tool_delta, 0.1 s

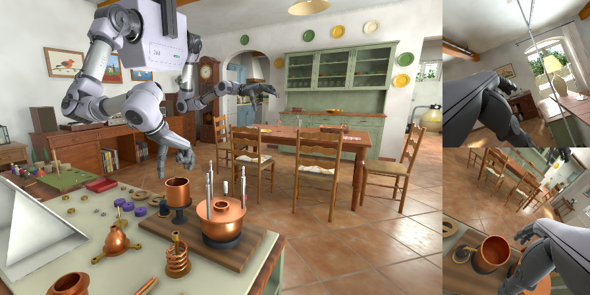R -148 233 638, -1 100 -1, 67 1 75, 86, tips 15 -3 125, 25 97 126, 5 99 125, -11 40 66, -27 38 59. L 209 41 1068, 42 71 -57, -71 65 28, 96, tips 15 12 123, 26 -105 124, 5 -106 125, -16 -106 122, -40 -102 103. Base. Camera 467, 0 25 97, 100 1 0

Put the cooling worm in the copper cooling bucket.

R488489494500500507493t500504500i500496500m500495500r500500500l500500500 L500500500 B500500500
